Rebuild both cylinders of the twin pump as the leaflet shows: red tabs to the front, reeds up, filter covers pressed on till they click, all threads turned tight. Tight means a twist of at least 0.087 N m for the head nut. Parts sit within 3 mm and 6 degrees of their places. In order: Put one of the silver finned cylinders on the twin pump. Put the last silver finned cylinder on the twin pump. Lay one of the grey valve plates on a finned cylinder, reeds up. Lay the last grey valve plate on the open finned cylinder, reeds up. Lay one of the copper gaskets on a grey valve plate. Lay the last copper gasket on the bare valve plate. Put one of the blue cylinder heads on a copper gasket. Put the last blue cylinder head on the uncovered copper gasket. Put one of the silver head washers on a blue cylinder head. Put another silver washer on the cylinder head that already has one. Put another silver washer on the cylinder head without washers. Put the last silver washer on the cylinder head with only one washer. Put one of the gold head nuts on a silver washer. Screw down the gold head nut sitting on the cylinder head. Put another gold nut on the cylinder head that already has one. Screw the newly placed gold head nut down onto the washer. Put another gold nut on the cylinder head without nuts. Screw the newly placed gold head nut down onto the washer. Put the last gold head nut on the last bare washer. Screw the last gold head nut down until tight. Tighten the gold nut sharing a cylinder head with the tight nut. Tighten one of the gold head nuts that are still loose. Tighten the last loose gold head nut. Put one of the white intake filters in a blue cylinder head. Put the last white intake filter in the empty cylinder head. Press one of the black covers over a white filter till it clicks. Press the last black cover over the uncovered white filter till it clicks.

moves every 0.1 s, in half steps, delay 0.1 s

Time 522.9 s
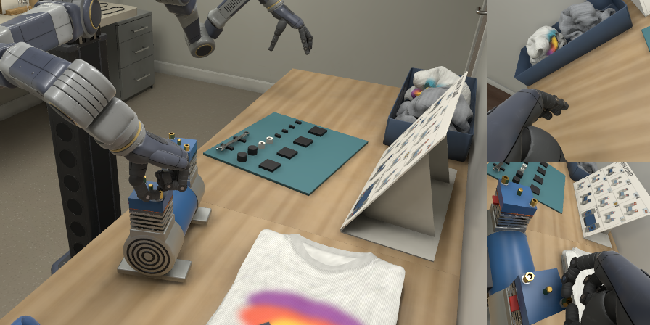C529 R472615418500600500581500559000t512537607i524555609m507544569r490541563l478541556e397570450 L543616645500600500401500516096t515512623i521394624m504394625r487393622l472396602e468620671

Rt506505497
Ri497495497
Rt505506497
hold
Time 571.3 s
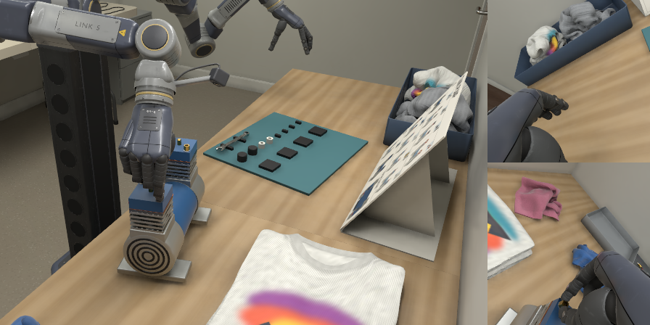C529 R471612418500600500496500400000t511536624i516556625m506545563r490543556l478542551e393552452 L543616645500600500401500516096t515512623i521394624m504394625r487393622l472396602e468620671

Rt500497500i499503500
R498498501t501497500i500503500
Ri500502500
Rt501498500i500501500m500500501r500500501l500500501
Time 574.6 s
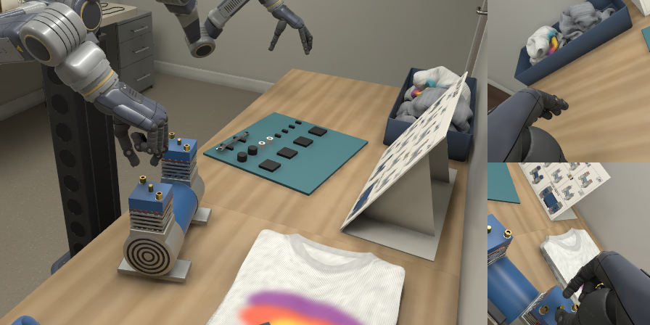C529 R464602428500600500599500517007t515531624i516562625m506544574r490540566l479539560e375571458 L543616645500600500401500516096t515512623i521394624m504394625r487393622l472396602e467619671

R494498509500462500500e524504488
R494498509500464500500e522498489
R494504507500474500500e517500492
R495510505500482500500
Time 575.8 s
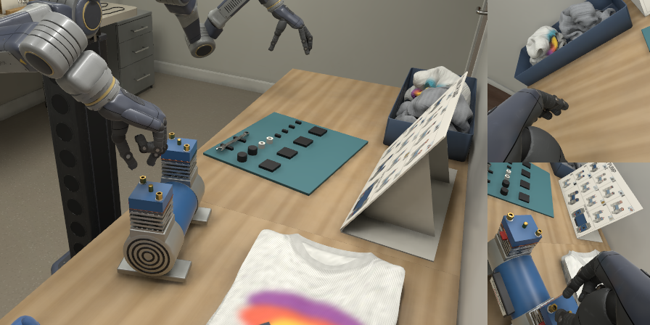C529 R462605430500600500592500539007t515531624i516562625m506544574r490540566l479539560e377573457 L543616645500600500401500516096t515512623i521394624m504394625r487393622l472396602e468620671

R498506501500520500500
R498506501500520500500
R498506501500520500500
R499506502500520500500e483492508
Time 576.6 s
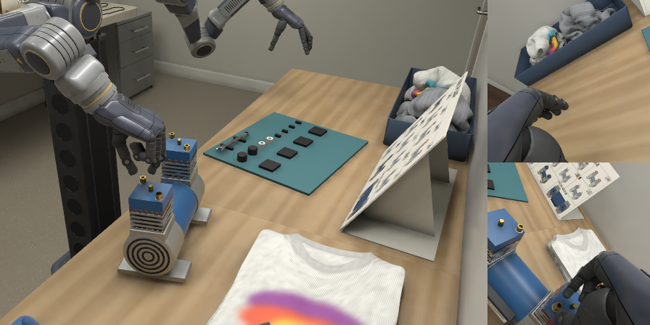C529 R462609430500600500599500511007t515531624i516562625m506544574r490540566l479539560e371574460 L543616645500600500401500516096t515512623i521394624m504394625r487393622l472396602e468620671

R498520501498504499500
R499506502500502500500
hold
R499498502
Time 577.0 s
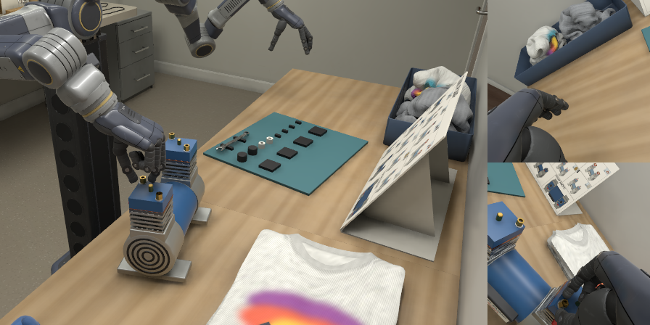C529 R462612430500600500600500509007t515531624i516562625m506544574r490540566l479539560e370575461 L543616645500600500401500516096t515512623i521394624m504394625r487393622l472396602e468620671

Rt500503500i500497500
Rt500504500i500496500
Ri500496500
Rt500503500i500495500
Rt500503500i500495500
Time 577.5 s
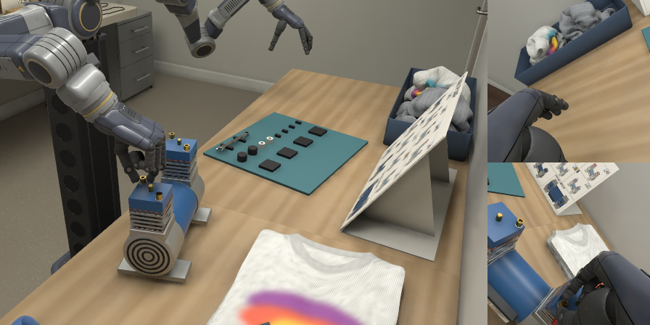C529 R462612430500600500600500509002t515535624i516558626m506544574r490540566l479539560e370575461 L543616645500600500401500516096t515512623i521394624m504394625r487393622l472396602e468620671

Rt501500500i500499500
Rt501505499i501495498m500500499r500500499l500500499
Rt501510497i502490496m501500497r500500497l500500497
Rt501513496i502488495
Rt501512496m500500497r500500497l501500497
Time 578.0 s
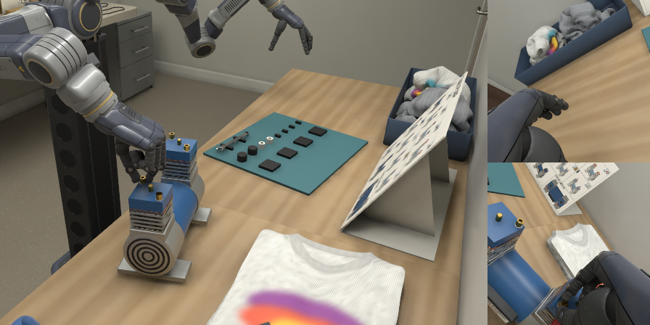C529 R462612430500600500600500509000t515536624i516556625m507544572r490540563l479539557e370575461 L543616645500600500401500516096t515512623i521394624m504394625r487393622l472396602e468620671

Rt502513496i502488496m500500497r500500497l501501498
R498498501m500500497l501501498
Rm500500497r500500497l500500498
R498498501500502500500t502515495i502485494m500500497l500500498
R498498501500520500500t503523490i504476489m500500497r500501498l500500498
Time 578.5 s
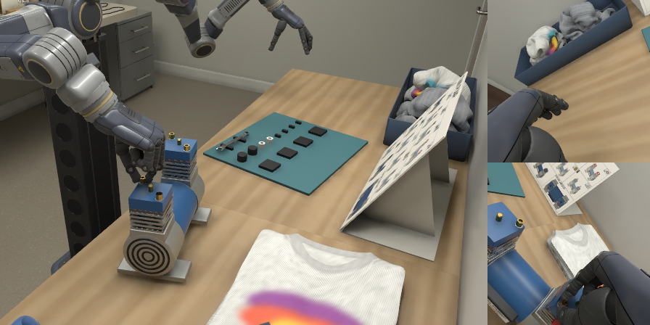C529 R462612430500600500600500509000t515537624i516556626m506544568r491540560l479540554e370575461 L543616645500600500401500516096t515512623i521394624m504394625r487393622l472396602e468620671

R498498501500538500500t504526488i505474487m500500497r500501498l500501498
R498498501500544500500t504527488i505473487m500500497e480480511
R498498499498546499500t506527488m500500497r499501498
R498498499498546499500m500501498l500501499
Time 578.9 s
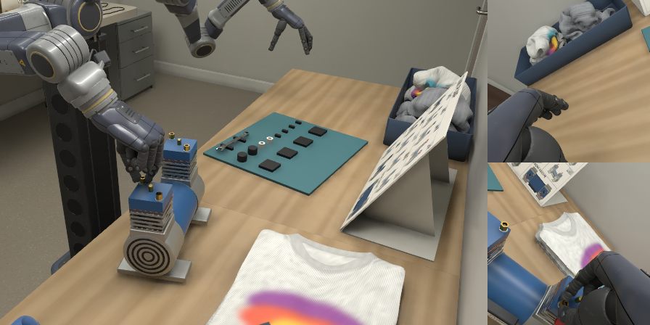C529 R462612430500600500598500482000t512537624i517555625m506544565r491541557l479541552e366572463 L543616645500600500401500516096t515512623i521394624m504394625r487393622l472396602e468620671

R498498499500546500500e493468504
R498498499500546500500t509527488r500502499
R496498499500546500500
R496498499500546500500
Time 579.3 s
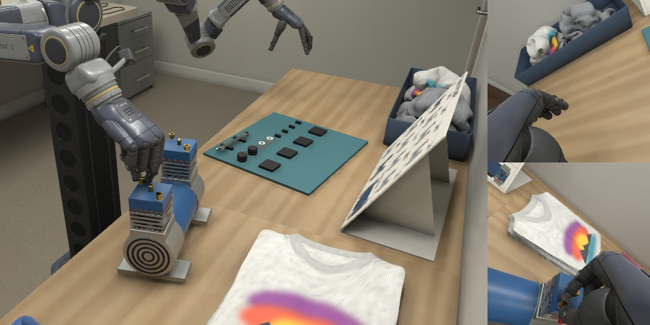C529 R463612430500600500586500450000t511537624i517555625m506545563r490542556l478542551e365566464 L543616645500600500401500516096t515512623i521394624m504394625r487393622l472396602e468620671

R498498499500544500500e512470493
R498498499500528500500t510528488i504475487
hold
Rt511528487
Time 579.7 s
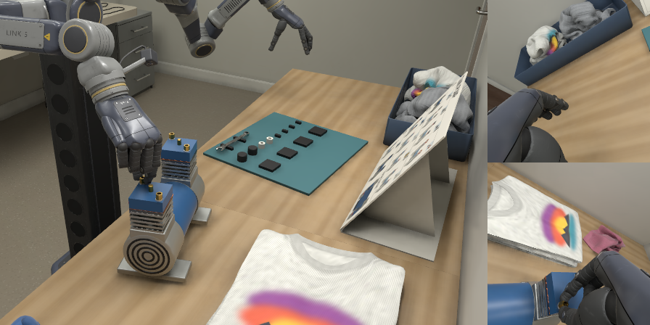C529 R463612430500600500571500430000t511537624i517555625m506545563r490543556l478542551e366562463 L543616645500600500401500516096t515512623i521394624m504394625r487393622l472396602e468620671

hold
R496498501500504500500
R496498501500520500500
R498498501500536500500
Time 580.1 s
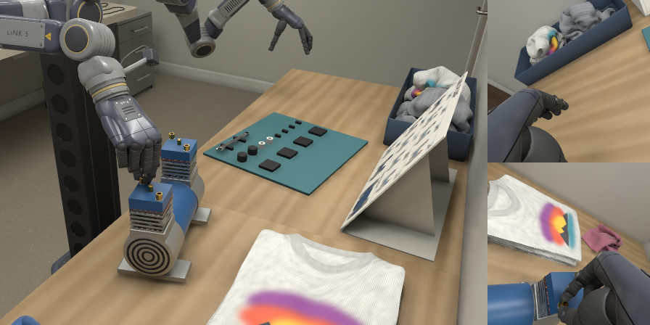C529 R462612430500600500569500427000t513537624i517555625m507545563r490543556l478542551e367561463 L543616645500600500401500516096t515512623i521394624m504394625r487393622l472396602e468620671

R498498501500544500500
R498498501500546500500t511528487e534480482
R498498501499546502500
R498498501499546502500
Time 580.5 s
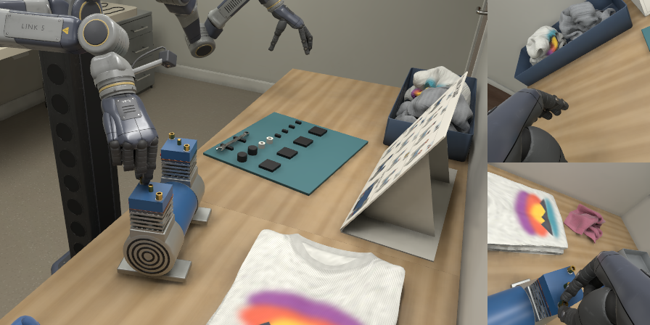C529 R462612430500600500542500409000t513537624i517555625m507545563r490543556l478542551e373558459 L543616645500600500401500516096t515512623i521394624m504394625r487393622l472396602e468620671

R498498501500548500500e543484480
R498498501500548500500
R496498501500546500500
R493500504502542501500t496514493i505477488
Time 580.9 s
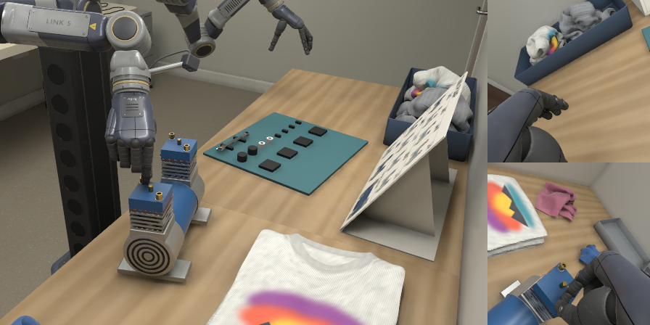C529 R463612429500600500508500400000t523549620i517552624m507545563r490543556l478542551e382556455 L543616645500600500401500515096t515512623i521394624m504394625r487393622l472396602e468620671

R492498506499526502500
R492500506501510502500
R492500506t491489505i499505502m500499502r500499502l500499502
Rt491493505m500498511r500497510l501497508
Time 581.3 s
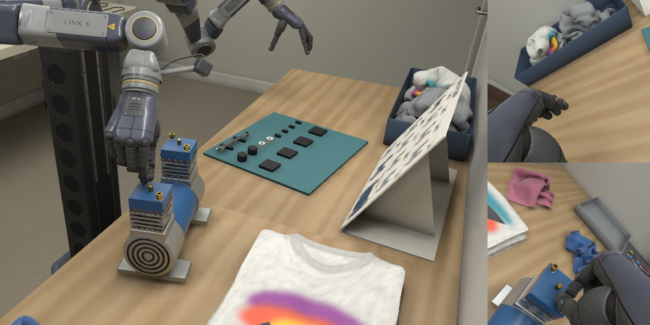C529 R463612429500600500491500400000t524549620i517552624m507545563r490543556l478542551e386555454 L543616645500600500401500516096t515512623i521394624m504394625r487393622l472396602e468620671

hold
Rt492495501i501495498
R498498501500500500500t493507497i503482494m500501500r500501500l500501500
Rt495516491i505473488m500500497r500500497l500500498
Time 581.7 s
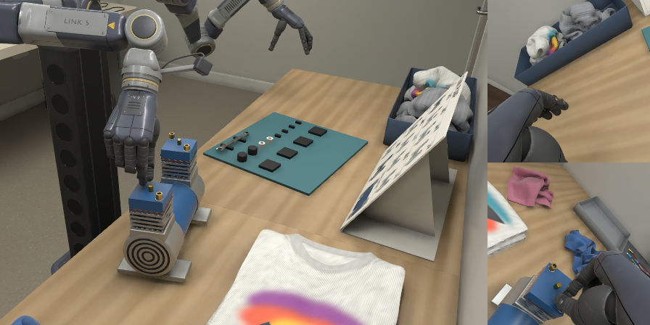C529 R463611430500600500491500400000t523547622i516556626m507543574r490540565l479539559e386555454 L543616645500600500401500516096t515512623i521394624m504394625r487393622l472396602e468620671

Rt497521490i506471486r500500497l501500497
R497502503m500500497r500500497l501501497
Rt495514493i504478490m500500497r500500497l501501497
Rt495509495i503482492m500500497l500500498
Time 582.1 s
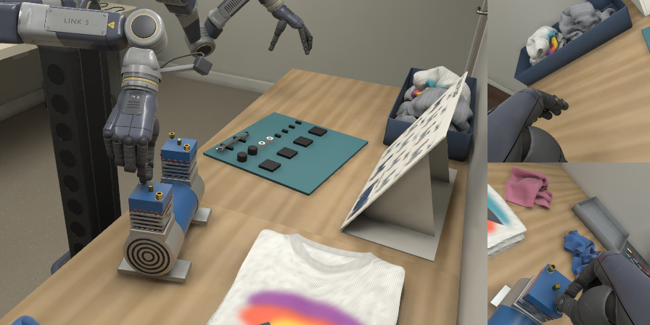C529 R463611429500600499490499400000t524549622i516553625m507543570r490540562l479540555e386555454 L543616644500600500401500516096t515512623i521394624m504394625r487393622l472396602e468620671

Rt494505497i502486494m500500499r500500499
Rt493495500i500498498m500500503r500500502l500500502
Rt492486501i498508500m500500506l500500502
Rt493483502i498511501l500501504
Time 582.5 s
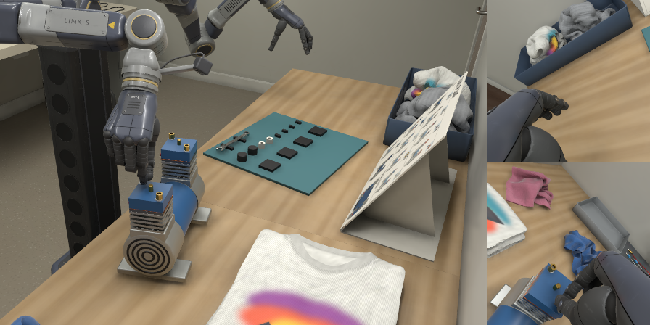C529 R463611429500600499491499400000t522546622i516554625m507543570r490540561l479539555e386555454 L543616645500600500401500516096t515512623i521394624m504394625r487393622l472396602e468620671

Ri498509501r500500502l500500503
Rt496491502r500500502l500500502
Rt499498500r500500502l500500501
Rr500500502l500500501
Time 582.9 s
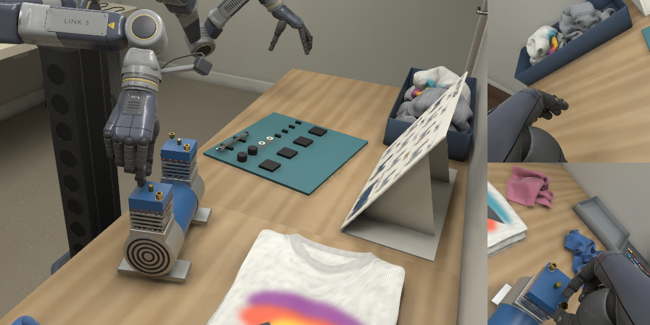C529 R463611430500600500491500400010t515529624i515564626m507543574r490540564l479540558e386555454 L543616645500600500401500516096t515512623i521394624m504394625r487393622l472396602e468620671

R500488500500494500500t500502500r500500502
R498472501500488500500
R498472501500478500500
R499482502500468500500
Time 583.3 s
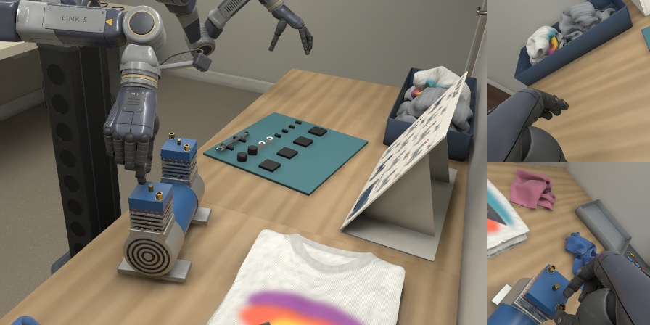C529 R463608430500600500497500400008t515530624i515564626m507543574r490540566l478540559e384554455 L543616645500600500401500516096t515512623i521394624m504394625r487393622l472396602e468620671

R498490501500462500500e463500515
R498494501501462498500e460504516
R498496501501462498500
R498496501500462500500
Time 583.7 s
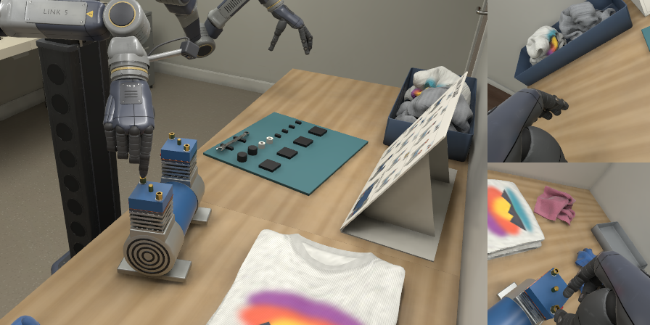C529 R463606430500600500529500404008t515531624i515564626m507543574r490540566l478540559e376555458 L543616645500600500401500516096t515512623i521394624m504394625r487393622l472396602e468620671

R498496501500462500500
R498496501500462500500
R498496501500462500500e474514514
R498496501501462498500
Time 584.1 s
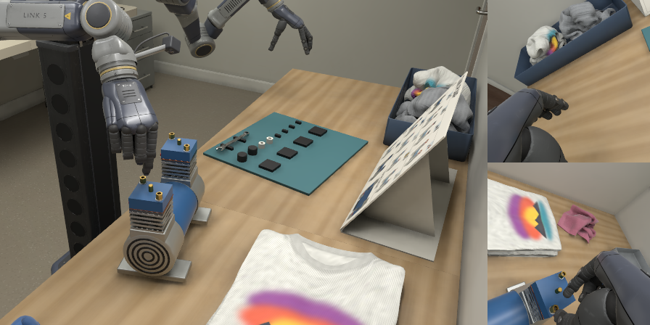C529 R463605430500600500555500417008t515531624i515564626m507543574r490540566l478540559e369559461 L543616645500600500401500516096t515512623i521394624m504394625r487393622l472396602e468620671

R498496501501462498500
R498496501500462500500e485516509
R498496501500462500500t500501500
R499498502500462500500
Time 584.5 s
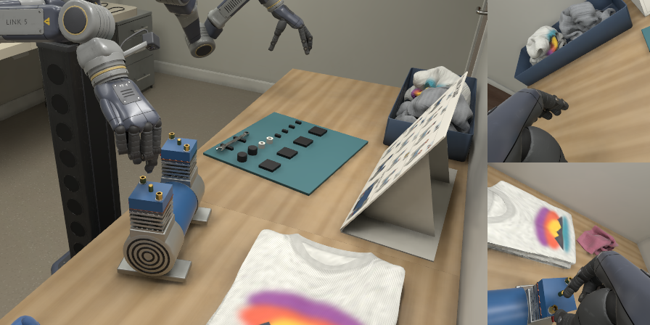C529 R463605430500600500574500433008t515531624i515564626m507543574r490540566l478540559e366563463 L543616645500600500401500516096t515512623i521394624m504394625r487393622l472396602e468619671

R498498501500462500500
R498496501500462500500
R498496501500462500500e503514497
R499496504500462500500
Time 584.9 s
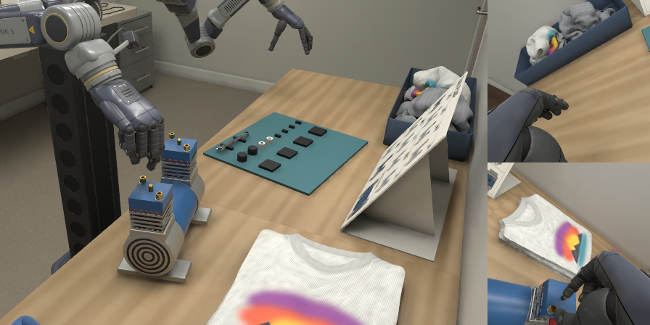C529 R463604430500600500590500457007t515532624i515564626m507543574r490540566l478540559e366567463 L543616645500600500401500516096t515512623i521394624m504394625r487393622l472396602e468620671

R499494504500462500500
R498496501500462500500
R498496501500462500500
R498496501500462500500e520508489
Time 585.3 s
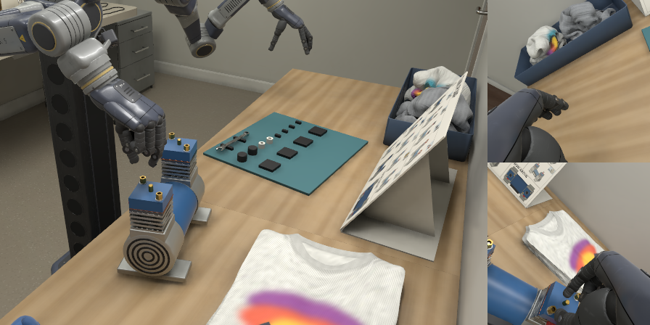C529 R463604430500600500599500489007t515532624i515564626m507543574r490540566l478540559e369572461 L543616645500600500401500516096t515512623i521394624m504394625r487393622l472396602e468620671

R498496501500460500500
R498496501500462500500
R499496502500462500500
R499496502500462500500
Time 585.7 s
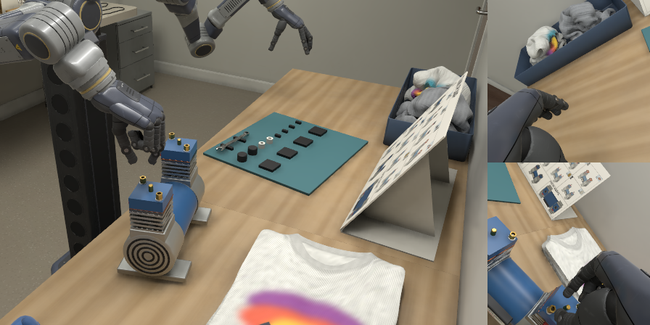C529 R462603430500600500599500514007t515532624i515564626m507543574r490540566l478540559e374573459 L543616645500600500401500516096t515512623i521394624m504394625r487393622l472396602e468620671

R498498501500462500500e526498486
R498498501500462500500
R498504501499470502500
R499512502499480502500
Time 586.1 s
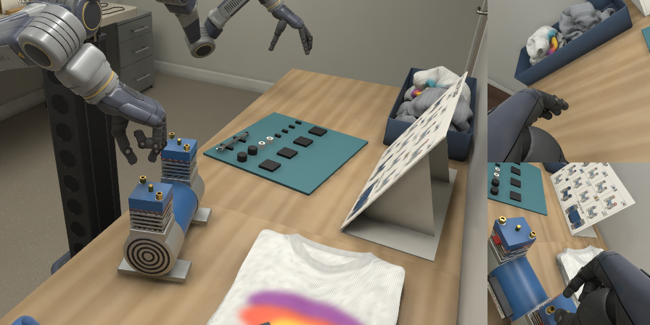C529 R462603430500600500591500542007t515532624i515564626m507543574r490540566l478540559e379573456 L543616645500600500401500516096t515512623i521394624m504394625r487393622l472396602e468620671

R499510504500488500500
R498504501
hold
hold
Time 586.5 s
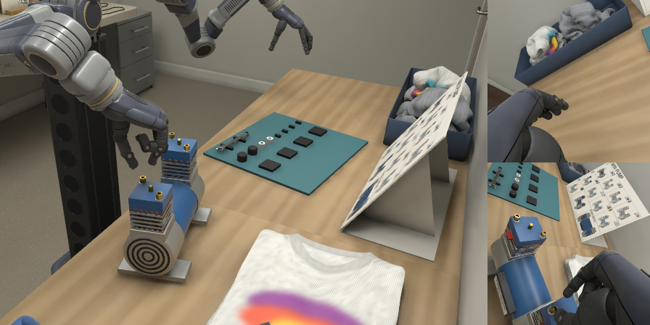C529 R462605430500600500588500548007t515532624i515564626m507543574r490540566l478540559e381574455 L543616645500600500401500516096t515512623i521394624m504394625r487393622l472396602e468620671

hold
hold
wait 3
R499504502500506500500
R499508502500512500500
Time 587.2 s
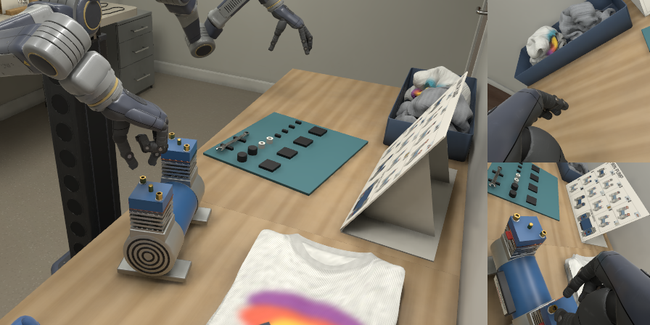C529 R463605430500600500589500546007t515532624i515564626m507543574r490540566l478540559e380575456 L543616645500600500401500516096t515512623i521394624m504394625r487393622l472396602e468620671

R498510499498516499500
R496510499498516499500e483504508
R498512501501516498500e483502508
R498514501501516498500
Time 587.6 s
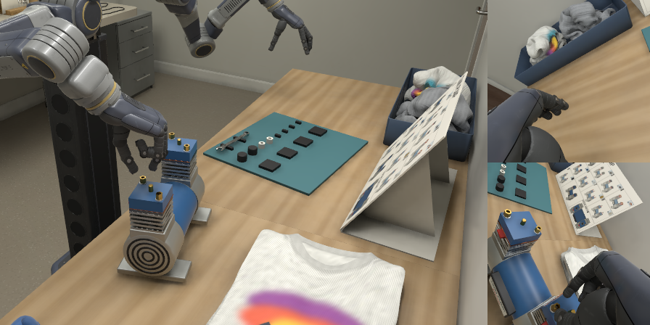C529 R463608430500600500593500536007t515532624i515564626m507543574r490540566l478540559e377576457 L543616645500600500401500516096t515512623i521394624m504394625r487393622l472396602e468620671

R498520501500510500500
R498526501500506500500
R498518501
hold
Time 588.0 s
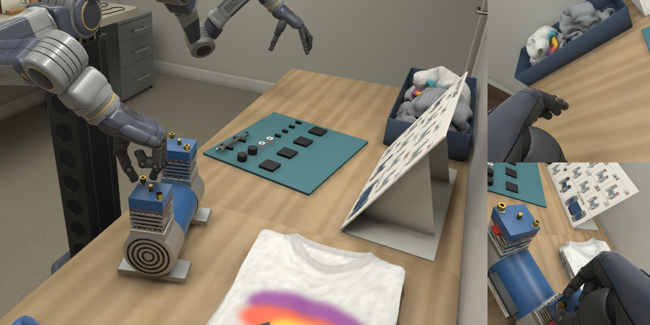C529 R462612430500600500595500530007t515532624i515564626m507543574r490540566l478540559e375578458 L543616645500600500401500516096t515512623i521394624m504394625r487393622l472396602e468620671

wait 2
Rt499504500i500494500
hold
Rt500504500i501493500
Rt500504500i500493500
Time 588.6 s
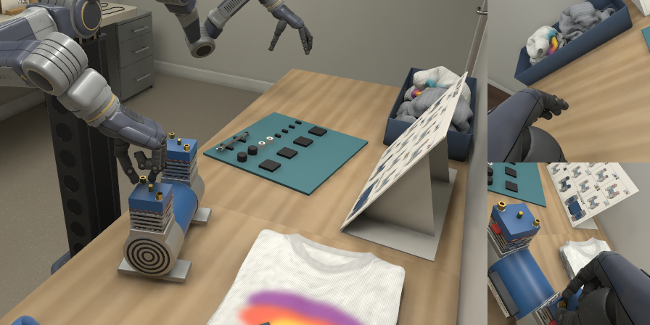C529 R462612430500600500595500530002t515534624i516559626m507543574r490540566l478540559e375578458 L543616645500600500401500516096t515512623i521394624m504394625r487393622l472396602e468620671

Rt500499500i501493499
R500500500t501504499i501494498
Rt501509497i502490496m500500498r500500498l500500498
Rt501514495i502487494m500500497r500500497
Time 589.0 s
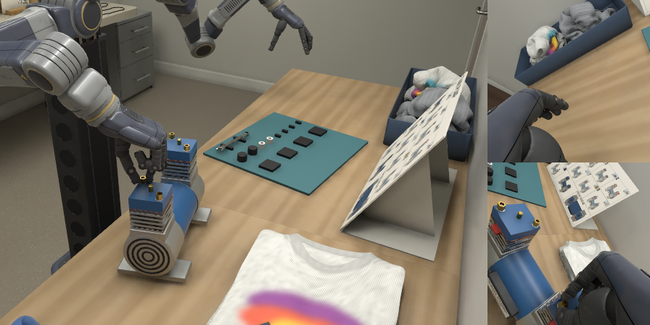C529 R463612430500600500595500530000t515534625i516556626m507543574r490540566l478540559e375578458 L543616645500600500401500516096t515512623i521394624m504394625r487393622l472396602e468620671

Rt501514495i502487495m500500497l501500497
Ri502486495m500500497r500500497
Rm500500497r500500497l501501498
Rm500500497l500500498
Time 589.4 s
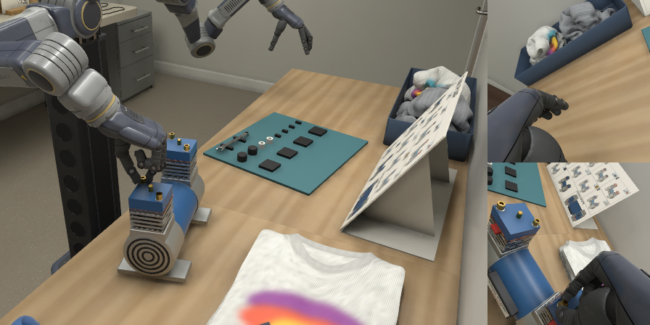C529 R463612430500600500595500530000t515536624i516556626m507544570r490540562l479540556e375578458 L543616645500600500401500516096t515512623i521394624m504394625r487393622l472396602e468620671

Rm500500497r500500497l500500498
R498498501500506500500t502520492i504479491m500500497l500500498
R498498501500514500500t503527488i506473486m500500497r500501497l500501498
R498498501500522500500t503528488i506472486m500500497l500501498
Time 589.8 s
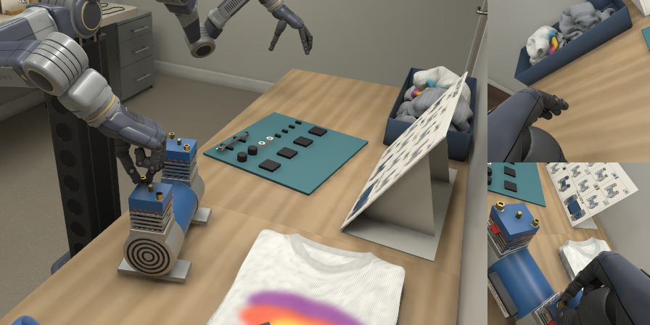C529 R463612430500600500596500527000t515536624i516555626m507544566r491540559l479540554e374579459 L543616645500600500401500516096t515512623i521394624m504394625r487393622l472396602e468620671

R498498501500524500500m500501498l500501498
R498498501498524499500m500501498r499501499e483492508
R498498499498524499500r499501499l500501499
R498498499500524500500
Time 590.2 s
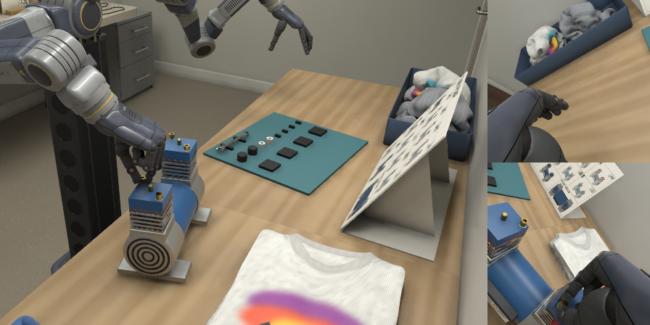C529 R463612430500600500600500510000t513536624i516555626m507545563r490541557l478541552e371578461 L543616645500600500401500516096t515512623i521394624m504394625r487393622l472396602e468620671

R498498499500524500500
R498498499500524500500t507528488r500502499
R498498499500524500500
R498498499500518500500e491486504
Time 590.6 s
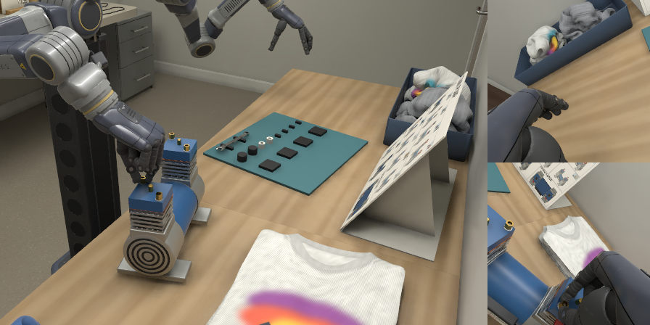C529 R463612430500600500600500491000t512536624i516554625m507545563r490543556l478542551e368577462 L543616645500600500401500516096t515512623i521394624m504394625r487393622l472396602e468620671

hold
hold
R496498499498512499500t510528488i505474487
R496498499498522499500
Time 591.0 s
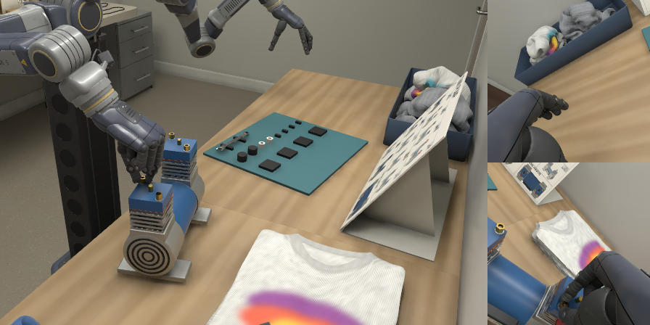C529 R463612430500600500599500485000t511536624i516554625m507545563r490543556l478542551e367575463 L543616645500600500401500516096t515512623i521394624m504394625r487393622l472396602e468620671

R496498499499524502500
R498498499499524502500
R498498499500524500500t511528487
R496498499500524500500
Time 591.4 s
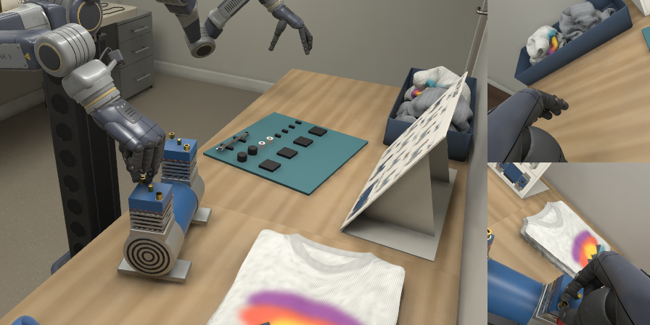C529 R463612430500600500594500467000t510537624i517554625m507545563r490543556l478542551e366573464 L543616645500600500401500516096t515512623i521394624m504394625r487393622l472396602e468620671

R496498499500524500500t513528487i504475487
R496498499500526500500e496478501
R496498499500526500500t515528487
R496498499498522499500
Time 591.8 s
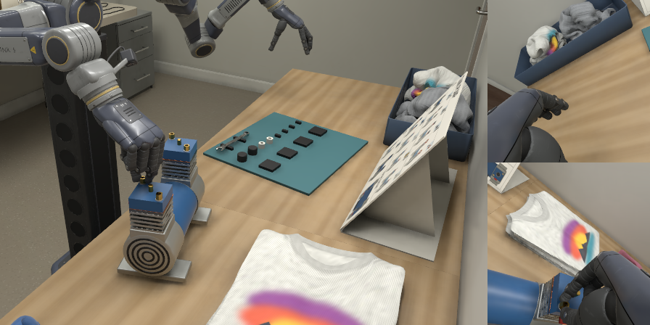C529 R463612430500600500586500448000t508537623i517554625m507545563r490543556l478542551e365570464 L543616645500600500401500516096t515512623i521394624m504394625r487393622l472396602e468620671

R496498499498514501500
Rt517528487i504476488
hold
Rt518528487
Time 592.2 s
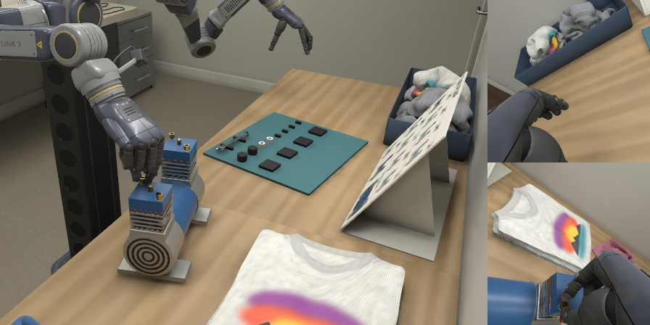C529 R463612430500600499582500443000t509537623i517554625m507545563r490543556l478542551e365569464 L543616645500600500401500516096t515512623i521394624m504394625r487393622l472396602e468620671

Rt513522492i503481492
Rt505508498i501493498
Rt499500500i501500500
Rt500498500i501501500
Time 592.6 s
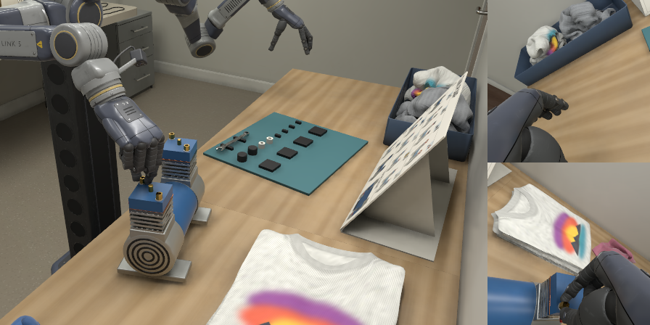C529 R463612430500600499582500443000t509536624i517555626m507545563r490543556l478542551e365569464 L543616645500600500401500516096t515512623i521394624m504394625r487393622l472396602e468620671

Rt500497499i500503499
Rt500496499i499504499
Rt503496500i498506499m500499505r500498503l501498503
Rt504498501i498506500m500499504r500499503l500499503
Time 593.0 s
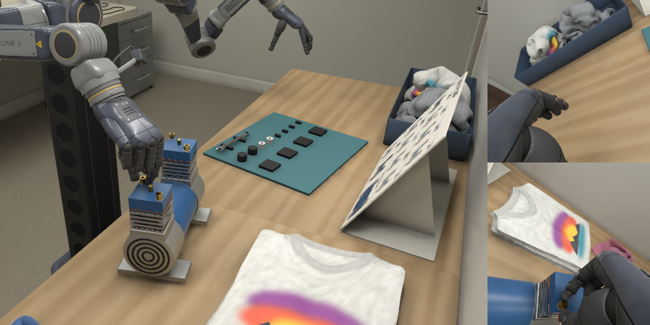C529 R462612430500600499582500443005t509532623i517559625m507545563r490543556l478542551e365569464 L543616645500600500401500516096t515512623i521394624m504394625r487393622l472396602e468620671

R499496502t505500501i499503500m500499508r500498506l501498505
R502484507500494500500r500499503l500499503
R505472512500486500500t502500500i500499500m499501504r500500502
R507474519500476500500m499500502r500500502l500500502
